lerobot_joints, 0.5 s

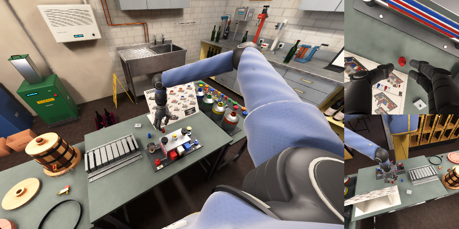R joints 97 47 -115 106 -70 -1 38, 724 -304 73, 0 0 -100, -34 94 0, 37, tips 0 -31 177, 15 28 178, -15 29 178. Torso joints 787. Base. Camera 130 -48 769, 64 -36 -67, -49 -87 0
{"j1.pos": 96.6, "j2.pos": 46.8, "j3.pos": -114.7, "j4.pos": 105.9, "j5.pos": -69.5, "j6.pos": -1.4, "j7.pos": 38.0, "grip.pos": 24, "thumb_x.pos": 0.0, "thumb_y.pos": -30.7, "thumb_z.pos": 176.7, "index_x.pos": 15.2, "index_y.pos": 28.5, "index_z.pos": 177.8, "middle_x.pos": -15.2, "middle_y.pos": 29.4, "middle_z.pos": 178.2, "t1.pos": 787.2, "forward.pos": 0.0, "left.pos": 0.0, "turn_left.pos": 0.0}

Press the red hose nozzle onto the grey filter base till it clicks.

{"j1.pos": 93.0, "j2.pos": 46.1, "j3.pos": -115.4, "j4.pos": 104.0, "j5.pos": -66.8, "j6.pos": -3.9, "j7.pos": 36.7, "grip.pos": 24, "thumb_x.pos": 0.0, "thumb_y.pos": -30.6, "thumb_z.pos": 177.1, "index_x.pos": 15.2, "index_y.pos": 28.8, "index_z.pos": 177.8, "middle_x.pos": -15.2, "middle_y.pos": 29.2, "middle_z.pos": 177.7, "t1.pos": 794.2, "forward.pos": 0.2, "left.pos": -0.1, "turn_left.pos": 0.0}
